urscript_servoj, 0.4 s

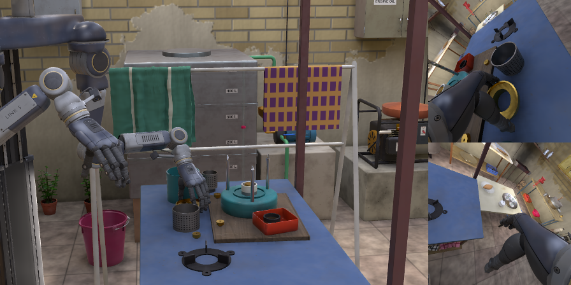R joints 54 57 -66 120 39 -98 40, 463 -204 331, 0 0 -100, 100 0 0, 96, tips 15 -12 123, 21 106 124, 4 106 125, -13 107 122, -28 104 102. L joints 77 3 -20 85 38 -86 -90, 326 393 33, 0 0 -100, -87 50 0, 96, tips 15 15 122, 21 -105 124, 4 -109 124, -12 -110 120, -29 -107 101. Torso joints 715. Base. Camera 1268 -1162 735, -46 85 -26, 88 48 -1
servoj([0.9447, 0.9862, -1.1525, 2.0872, 0.6888, -1.7131, 0.7051]) # right
rq_move(0) # right
set_thumb([0.015, -0.012, 0.123]) # right
set_index([0.021, 0.106, 0.124]) # right
set_middle([0.004, 0.106, 0.125]) # right
set_ring([-0.013, 0.107, 0.122]) # right
set_little([-0.028, 0.104, 0.102]) # right
servoj([1.3507, 0.0522, -0.3434, 1.4750, 0.6662, -1.5083, -1.5637]) # left
rq_move(0) # left
set_thumb([0.015, 0.015, 0.122]) # left
set_index([0.021, -0.105, 0.124]) # left
set_middle([0.004, -0.109, 0.124]) # left
set_ring([-0.012, -0.110, 0.120]) # left
set_little([-0.029, -0.107, 0.101]) # left
set_torso([0.715])
set_base([0.000, 0.000, 0.0000])

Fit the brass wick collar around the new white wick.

servoj([1.3511, 0.0501, -0.3428, 1.4764, 0.6651, -1.5070, -1.5656]) # left
rq_move(26) # left
set_thumb([0.015, 0.010, 0.124]) # left
set_index([0.021, -0.100, 0.125]) # left
set_middle([0.004, -0.104, 0.125]) # left
set_ring([-0.012, -0.105, 0.121]) # left
set_little([-0.028, -0.103, 0.103]) # left
set_base([0.000, 0.000, -0.0001])
